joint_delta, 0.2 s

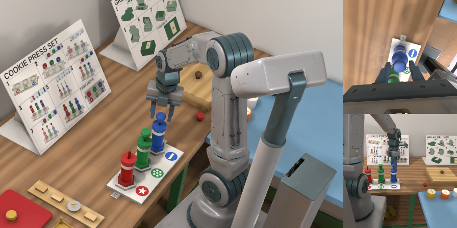R joints 6 8 -20 126 4 46 34, 396 -151 163, 0 0 -100, -88 -47 0, 45. Torso joints 531. Base. Camera -344 1019 1367, 39 -65 -65, -78 -61 13

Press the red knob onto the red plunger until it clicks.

R497480498488490530508500 B500500500
